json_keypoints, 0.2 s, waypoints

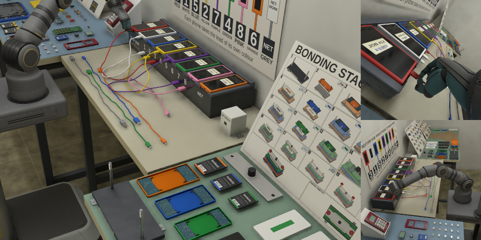R 533 182 86, 17 0 -99, -1 -100 0, 0, tips 13 35 91, 15 46 92, 6 38 53. Base. Camera -144 -1537 802, 41 74 -54, 88 -47 2
{"arm": {"points": [513.2, 181.6, 204.7, 533.2, 191.8, 86.4, 533.0, 171.8, 86.3], "thumb": [12.9, 34.6, 90.6], "index": [15.5, 46.3, 92.0], "middle": [5.7, 37.6, 52.9]}, "base": [0.0, 0.0, 0.000]}

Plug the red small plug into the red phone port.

{"arm": {"points": [512.6, 180.5, 204.5, 532.6, 191.1, 86.2, 532.5, 170.6, 86.1], "thumb": [18.7, 54.2, 75.7], "index": [20.5, 27.2, 77.6], "middle": [5.7, 37.6, 52.4]}, "base": [0.2, -0.1, 0.000]}
